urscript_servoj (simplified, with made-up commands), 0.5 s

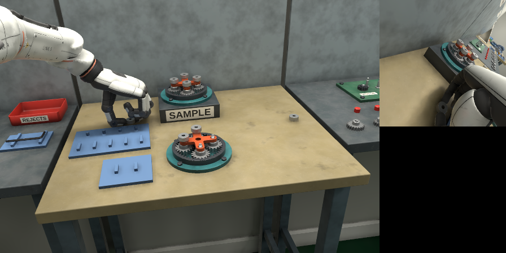R joints -1 40 69 -61 73 65, 792 -114 849, 1 -3 -100, 38 -93 3, 10, tips 24 43 155, 25 87 157, 9 62 105, -14 57 94, -30 56 84. Torso joints 363. Base. Camera -70 -291 1289, 88 1 -47, -2 -100 -6
servoj([-0.0117, 0.6950, 1.1971, -1.0709, 1.2818, 1.1290])
rq_move(236)
set_thumb([0.024, 0.043, 0.155])
set_index([0.025, 0.087, 0.157])
set_middle([0.009, 0.062, 0.105])
set_ring([-0.014, 0.057, 0.094])
set_little([-0.030, 0.056, 0.084])
set_torso([0.363])
set_base([0.000, 0.000, 0.0000])

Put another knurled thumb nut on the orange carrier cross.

servoj([-0.0110, 0.6869, 1.1819, -1.0719, 1.3072, 1.1058])
rq_move(255)
set_thumb([0.027, 0.059, 0.149])
set_index([0.028, 0.072, 0.150])
set_middle([0.009, 0.062, 0.096])
set_ring([-0.014, 0.057, 0.086])
set_little([-0.029, 0.057, 0.078])
